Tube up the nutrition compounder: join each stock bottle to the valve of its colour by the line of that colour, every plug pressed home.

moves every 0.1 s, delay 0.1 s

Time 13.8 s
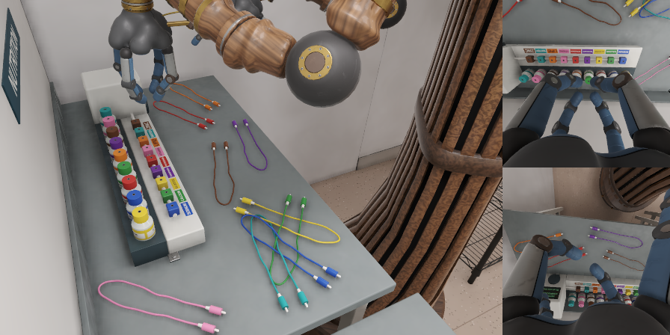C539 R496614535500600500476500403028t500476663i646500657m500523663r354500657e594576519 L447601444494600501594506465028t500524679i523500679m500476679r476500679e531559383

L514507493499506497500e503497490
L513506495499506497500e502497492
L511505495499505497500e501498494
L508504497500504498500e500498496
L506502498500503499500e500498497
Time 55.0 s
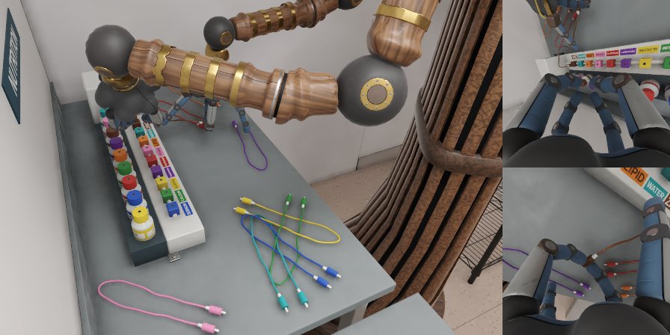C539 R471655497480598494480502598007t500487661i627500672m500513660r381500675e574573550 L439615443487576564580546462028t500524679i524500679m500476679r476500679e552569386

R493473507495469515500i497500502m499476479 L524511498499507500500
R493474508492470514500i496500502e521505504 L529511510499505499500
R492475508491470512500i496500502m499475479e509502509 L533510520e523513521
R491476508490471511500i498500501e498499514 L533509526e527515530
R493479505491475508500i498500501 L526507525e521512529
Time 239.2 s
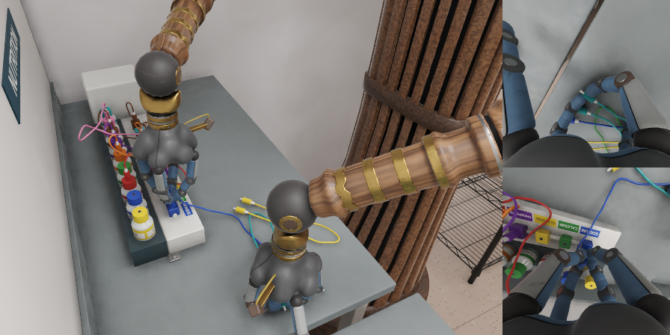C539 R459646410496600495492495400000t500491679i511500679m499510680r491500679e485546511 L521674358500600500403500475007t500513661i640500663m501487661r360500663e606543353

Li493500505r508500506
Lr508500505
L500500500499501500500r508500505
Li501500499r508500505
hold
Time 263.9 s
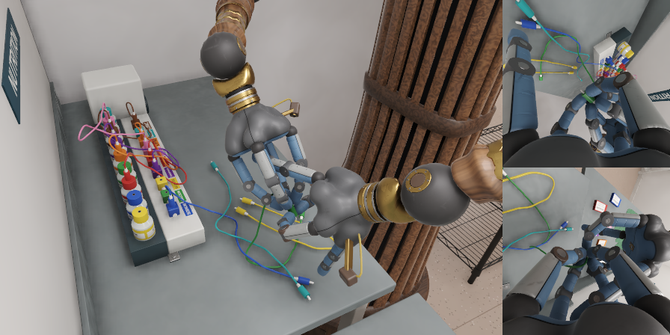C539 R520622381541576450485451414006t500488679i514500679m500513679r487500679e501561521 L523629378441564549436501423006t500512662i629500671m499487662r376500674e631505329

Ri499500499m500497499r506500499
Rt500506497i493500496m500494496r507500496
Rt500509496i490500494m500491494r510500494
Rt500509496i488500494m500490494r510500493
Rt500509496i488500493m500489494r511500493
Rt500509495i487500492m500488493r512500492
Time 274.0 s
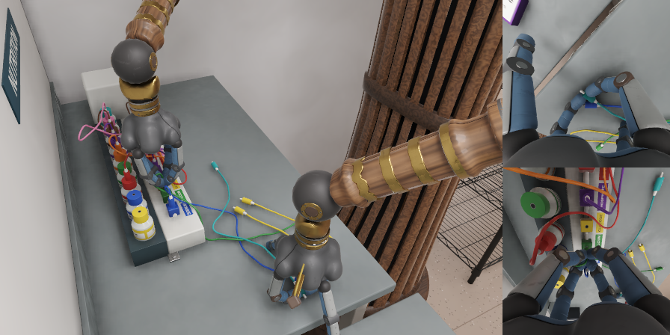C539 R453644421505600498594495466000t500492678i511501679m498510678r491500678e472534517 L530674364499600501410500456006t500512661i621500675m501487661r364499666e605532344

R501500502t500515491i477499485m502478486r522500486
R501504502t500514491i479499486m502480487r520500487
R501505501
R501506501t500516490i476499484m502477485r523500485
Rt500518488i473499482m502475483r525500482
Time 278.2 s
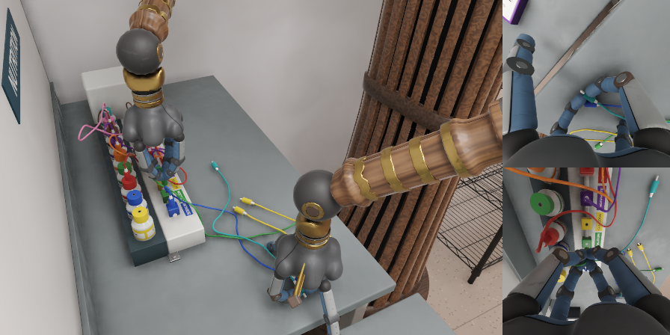C539 R453640421500600499594500466000t500491679i511500679m497510678r491500679e470532518 L531673365499600502410500456006t500513661i621500676m501487661r368500669e605531344

R501510502
R500507502500500501500
R500506501e501499493
R500505501
R500504501t500517490i475500484m503477485r523500485
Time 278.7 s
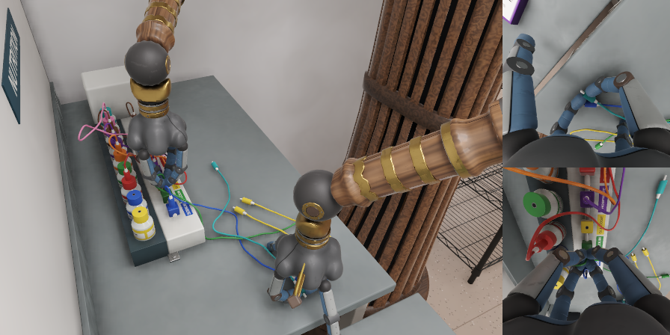C539 R453644421497600500594503466000t500491679i511500679m497510678r491500679e472533516 L531673365499600502410500456006t500513661i621500676m501487661r368500669e605531344

R501504502t500519488i473500482m503475483r526500482
Rt500520486i470500479m503472480r528500479
hold
R500503502t500520487r528500480
hold
hold
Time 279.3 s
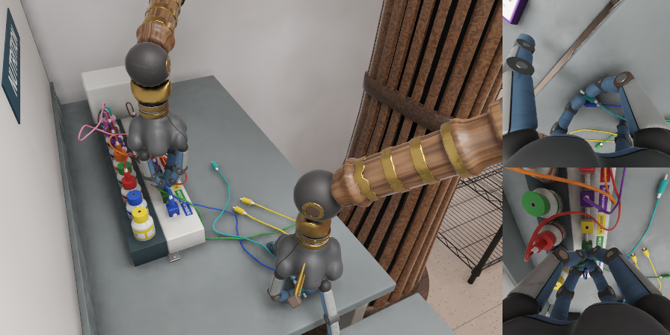C539 R454645421497600500594503466000t500491679i511500679m497510678r491500678e472533516 L531673365499600502410500456006t500513661i621500676m501487661r368500669e605532344

R500504502
R500506502
R500508503
R500508503
R500508503
R499509503
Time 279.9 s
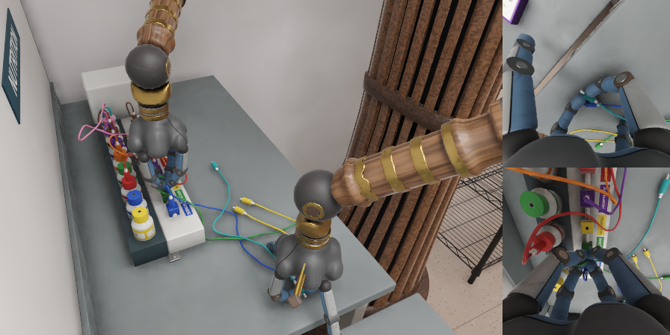C539 R454646421497600500594503466000t500491679i511500679m497510678r491500678e473534515 L531673364499600502410500456006t500513661i621500676m501487661r368500669e605532344

hold
hold
R500509503
hold
hold
R500508503
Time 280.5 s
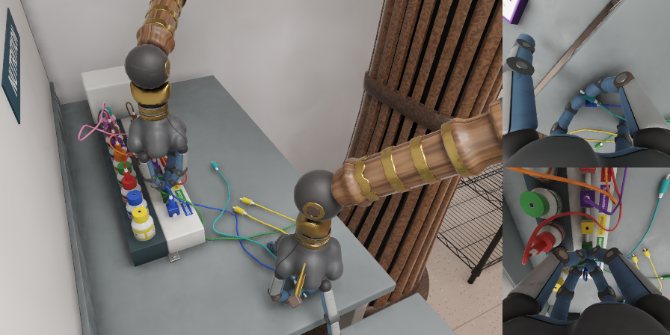C539 R453646421497600500594503467000t500491679i511500679m497510678r491500678e473534515 L531673365499600502410500456006t500513661i621500676m501487661r368500669e605532344

R500507503i471500480m503473481
R500505503t500512491i480500486m503482487r518500486
R500503503t500497497i498500495m503500496r500500496
R500501503t500485501i511500500m503512500r487500500
R500497503t500485501i514500501m504515502r485500502 L501500500
R501487503t500488502i514499503m504515503r484500503 L501495502498500499500
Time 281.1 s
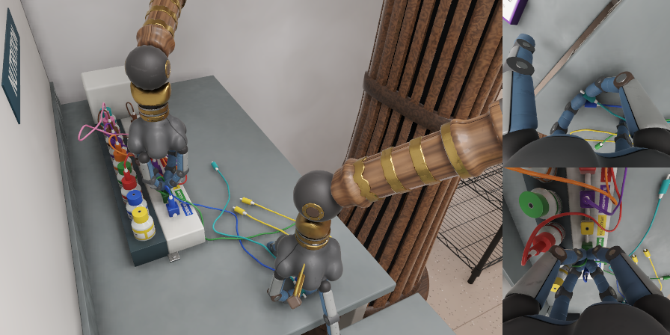C539 R453647421497600500594503467006t500487677i513500676m497512676r488500676e473534515 L530674364499600502410500456006t500513661i621500676m501487661r368499669e605532344

R503479502500501500500t500496501i507500502m501507502r488500503 L499487505500500500500
R507473504499507497500i501500500m500501500r491500501 L494475514505500502500
R514472506497515493500t500501500i499500500m499499500r498500500 L489465525510500505500
R524477510494525488500r503500500e502510528 L484458537516500508500
R533484515493534483500r505500500e511521538 L480454545521500510500
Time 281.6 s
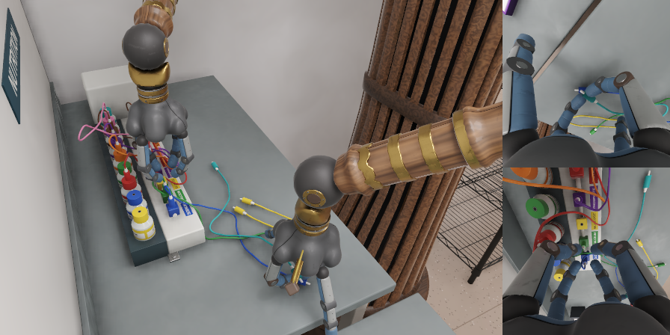C539 R456636422501600498590498456030t500475679i525500679m500525679r471500679e470533523 L528664370495599510410500456006t500513661i621500676m501487661r375500674e609527341

R537489517492540480500m500499500e523532546 L479453548522500510500
R539492517491542479500e528532550 L477454548523500511500
R539493516490543479500e520516554 L477454549524501511500e518516510
R540492516490543479500e509500557 L477455549524501511500e516523515
R539493516491541479500e504491555 L478463546521500510500e510526517
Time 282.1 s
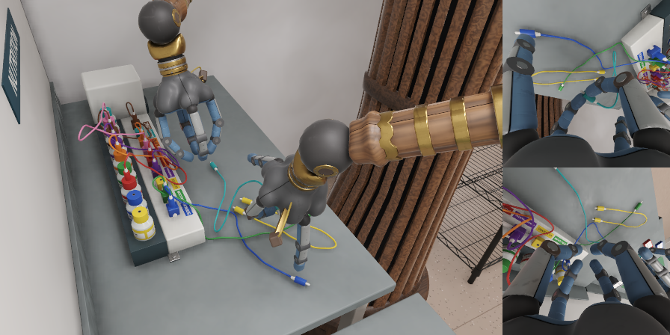C539 R476629429524593472532465412028t500476679i524500679m500524679r476500679e480545550 L515639396478586547410500456006t500513661i621500676m501487661r375500674e620528340

R537494516492538480500e504488550 L480473541517500508500e504527519
R534492511493533482500e513497541 L483486536513500506500t501483486i500500499m497526476e498525520
R531488504494527486500e527513530 L486499532509500504500
R525485495496518490500 L490507524505500503500t501483486i499500500
R518484487498508495500 L494508515t501483486i496500502
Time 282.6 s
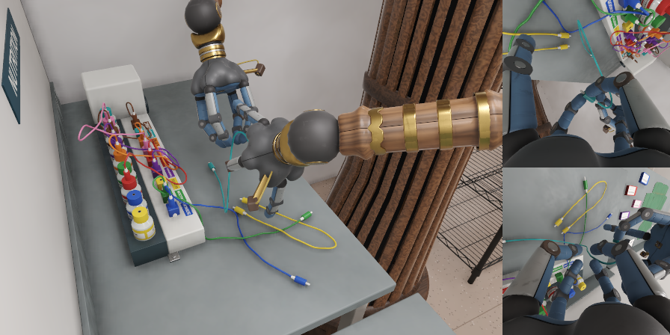C539 R495624434523579443460454421028t500476679i524500679m500523679r476500679e488545575 L505626417468566568410501457006t500512661i620500675m500487661r375500674e622540349

R511486486499502498500 L497506506
R507491490 L499503502
R503496495 Lm500527476
hold
Rm501501500
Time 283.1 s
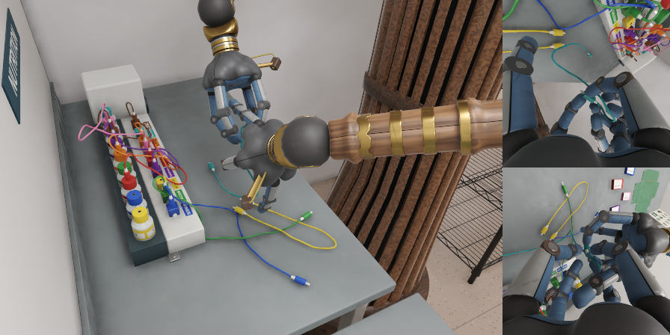C539 R500618428522577440451455425028t500476679i524500679m499524679r476500679e491548574 L503629421467564569410500457006t500512661i616500677m500487661r375500674e620543351

hold
R501499501m502501500
hold
hold
hold
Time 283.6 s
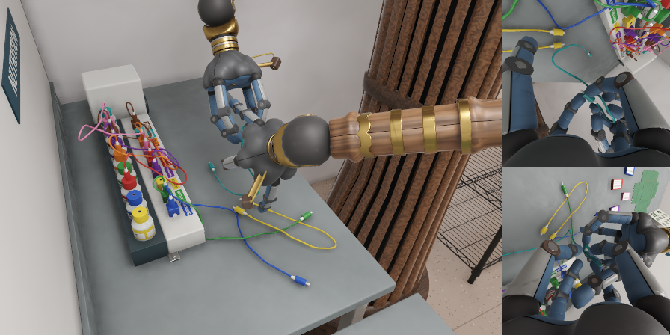C539 R500618428522576439451455425029t500476679i524500679m501524679r476500679e491548574 L503629421467564569410500457006t500512661i616500677m502487661r375500674e620543351

Rm500499501
hold
R502502499500500501500m500499500
R503505497501500501500t500504500i496500500m500496500r504500500
R504507495t500505500i495500500m500493499r505500500
R504507494501500501500t500505500i495500500r506500500
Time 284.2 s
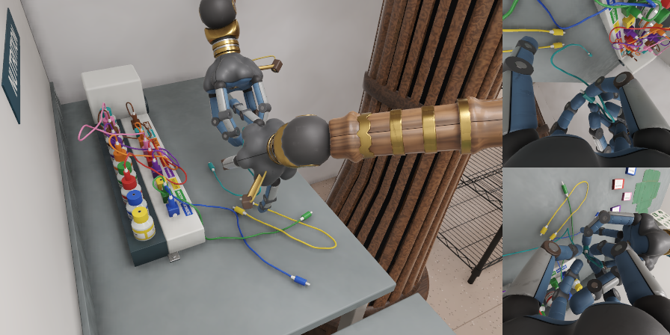C539 R501619427522577440452455425025t500478679i523500679m500522680r478500679e491549573 L503629422467564569410500457006t500512661i616500677m502487661r375500674e620543351

R503506495t500505500i494500500m500493500r506500500 L501499501
R503504498t500505500i494500500m500494500r506500500
R502501500t500505500i494500500m500494500r506500500
Rt500506499i494500499m500493499r506500499
Rt500506499i494500499m500494499r507500499
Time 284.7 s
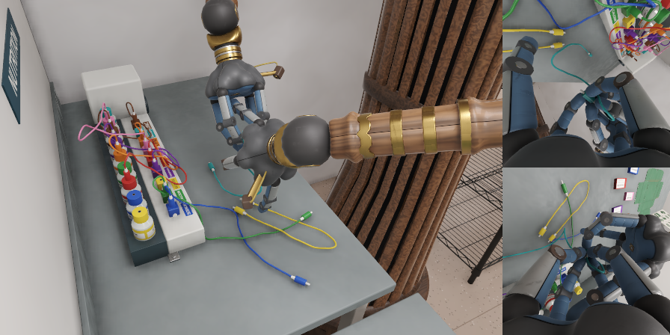C539 R502622425521578441452455424007t500486679i514500680m500513679r486500680e492551570 L503629422467564569410500457006t500512661i616500677m502487661r375500674e620543351

Rt500505500i494500499m500494499r507500499
Rt500500499i494500499m500498499r507500499
Rt500506497i492500496m500491495r508500495
Rt500514492i480500488m500479488r520500488
Rt500521488i471500480m500469480r529500479
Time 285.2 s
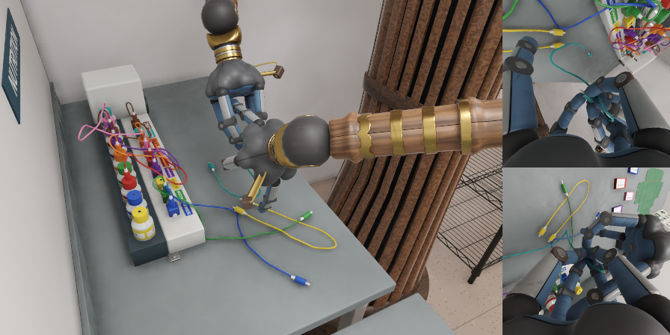C539 R502621425521578441452455424002t500489679i511500680m500511680r490500680e492551570 L503629421467564569410500457006t500512661i616500677m502487661r375500674e620543351

Rt500522486i469500477m500468477r531500477
Ri469501478r531500478
hold
hold
Rm500469478
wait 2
Lt500484487i501500499m498525478r495500496
Lt500492493i511500494m498515487
Lt500504499i519500489m498499497r487500491
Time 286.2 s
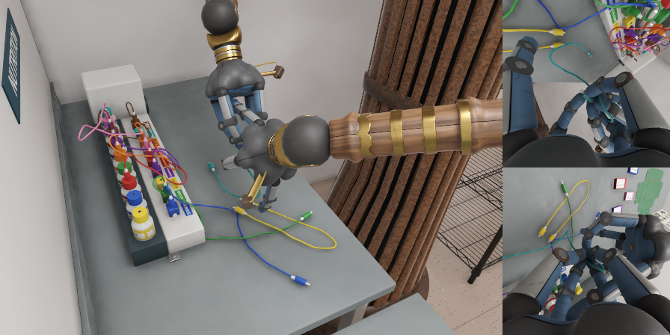C539 R502622425521578441452455424000t500490679i511499680m500509680r491501679e492551570 L503629421467564569410500457006t500512661i616500677m502487661r375500674e620543351

Lt500510502i522500487m498491501r479500484
Lt500510502i518500487m498490502
Lt500509503i513500490m499491503
Lt500503501m500496501r488500490
Lm500499500r487500489
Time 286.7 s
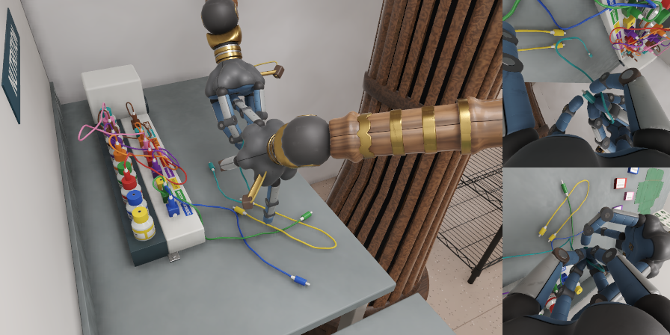C539 R501621425521578441452455424000t500490679i511499680m500509680r491501679e492551570 L503629421467565569410500457026t500523663i642500661m500477663r365500667e620543351

Lt500499500m500501500r487500488
Lt500499500r486500487
Lr485500486
L501499501r484500485
L502500498r483500484
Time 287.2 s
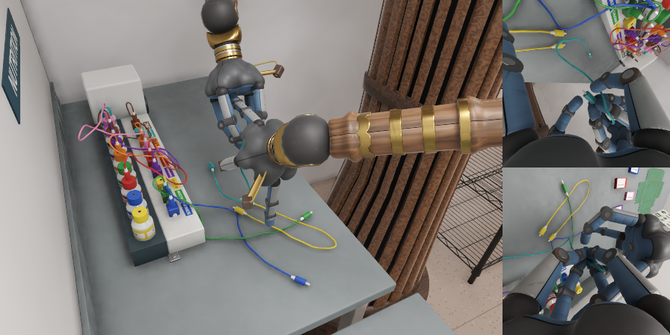C539 R501621425521578441452456424000t500490679i511499680m500509680r491501679e492551570 L503630421467565569410500457026t500523663i646500658m500477663r364500666e620543351

L504502494r483500484
L508503486500500500500r484500484
L513503475498500499500r486500485
L518503464495500498500r491500489
L523501454491500496500r499500499e511479483
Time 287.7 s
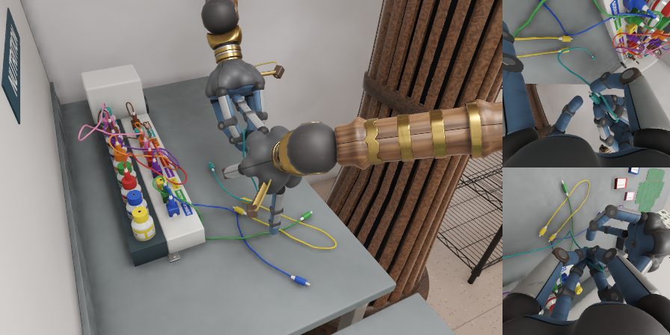C539 R502622425521578441452456424000t500490679i511499680m500509680r491501679e492551570 L506631415468567567410500457026t500523663i646500658m500477663r351500654e622541350

L523499453490500495500r503500503e509475481
L519498461491500495500r504500504e505477484
L513499475493500496500r501500501
L507499488r499500499
Lr499500499
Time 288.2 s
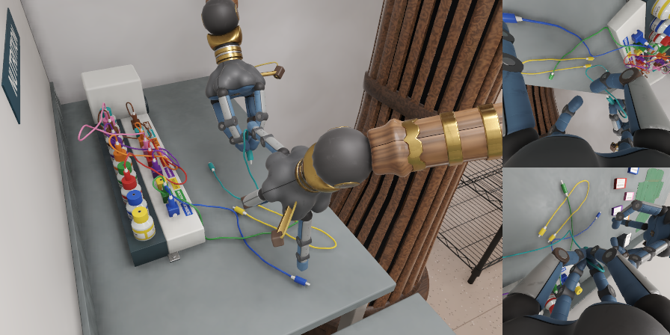C539 R502622425521578441452455424000t500490679i511499680m500509680r491501679e492551570 L516632393473578556410500456026t500523663i646500658m500477663r355500658e628530341

hold
hold
hold
hold
hold
hold
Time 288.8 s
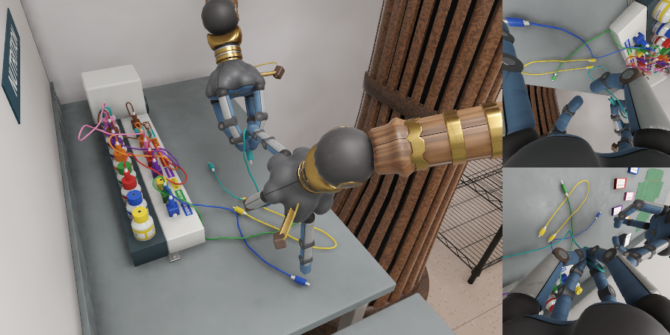C539 R502622425521578441452455424000t500490679i511499680m500509680r491501679e492551570 L517632392474579555410500457026t500523663i646500658m500477663r356500659e628529341

R494500508501501500500
R487500517503501501500
R476500529506502502500 L500499503499502500500
R465501540509502503500 L498499506499505500500
R457502548511503503500 L492499513497514499500
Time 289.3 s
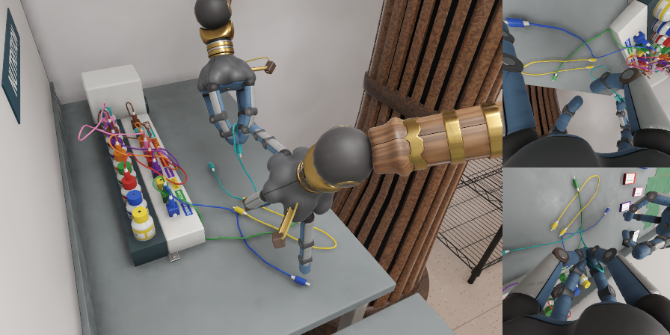C539 R494622434518582445451459423000t500490679i511499680m500509680r491501679e490548574 L517632393475579556409500459026t500523663i646500658m500477663r356500659e627529341

R454503552512503503500 L486499522495524499500e447497499
R453503552512503503500 L480499532493534499500e437510512
R455503550512503503500 L477499537491541499500e434524528
R458502548511503503500 L478499540490542500500e436529537
R461501546511502503500e486476510 L480498539491541502500e440526541
